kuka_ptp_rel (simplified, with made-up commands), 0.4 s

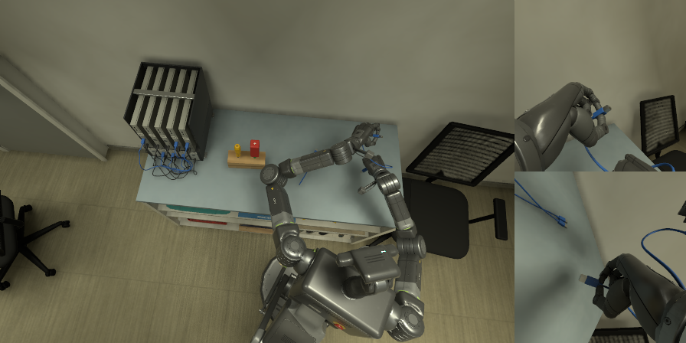R joints 74 -1 -50 84 30 -81 -4, 603 96 148, 40 -14 -91, 55 83 11, 0, tips 18 36 106, 20 52 108, 6 45 63, -10 42 56, -22 42 51. L joints 80 43 -44 105 41 -58 75, 648 154 327, 53 -58 -62, -84 -27 -47, 1, tips 18 -35 106, 19 -56 108, 7 -45 63, -10 -43 56, -22 -42 51. Torso joints 194. Base. Camera -91 288 1354, 30 19 -93, 54 -84 1

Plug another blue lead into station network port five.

R: PTP_REL {A1 1.94, A2 1.79, A3 7.30, A4 -1.55, A5 17.22, A6 -7.31, A7 10.98}
R: GRIP(0.2)
L: PTP_REL {A1 -7.65, A2 9.10, A3 5.30, A4 9.39, A5 9.55, A6 -0.44, A7 8.84}
L: GRIP(0.0)
SET_torso({t1 1.0})
